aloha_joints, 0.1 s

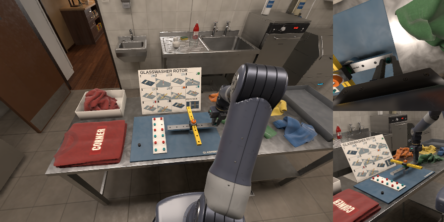R joints 23 43 80 0 56 -23, 513 -194 84, 0 0 -100, 0 -100 0, 22. Torso joints 527. Base. Head -6 45. Camera 22 145 706, 70 -7 -71, -10 -100 0
[0.406, 0.754, 1.404, 0.004, 0.979, -0.409, 0.20, 0.527, 0.000, 0.000, 0.000, -0.096, 0.785]

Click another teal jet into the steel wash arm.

[0.406, 0.744, 1.402, 0.003, 0.991, -0.408, 0.25, 0.527, 0.000, 0.000, 0.000, -0.097, 0.785]
